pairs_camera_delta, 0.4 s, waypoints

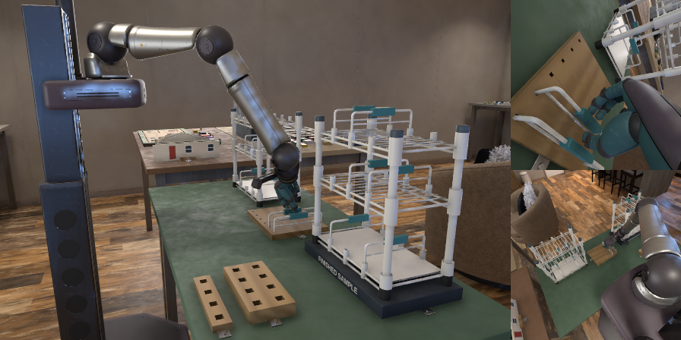R 117 121 1248, 41 85 34, -33 -21 92, 25, tips 15 27 124, 24 67 125, 6 67 125, -10 40 66, -21 39 60. Base. Camera 481, -1 -97 -23

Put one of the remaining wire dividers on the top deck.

position x=-2 y=+6 z=+5 grip=-15 thumb thumb_x=+0 thumb_y=+7 thumb_z=+0 index index_x=+0 index_y=-9 index_z=+0 middle middle_x=+0 middle_y=-10 middle_z=+0 ring ring_x=+0 ring_y=+0 ring_z=-1 little little_x=-1 little_y=+0 little_z=+0 | base forward=+0 left=+0 turn_left=+0.0
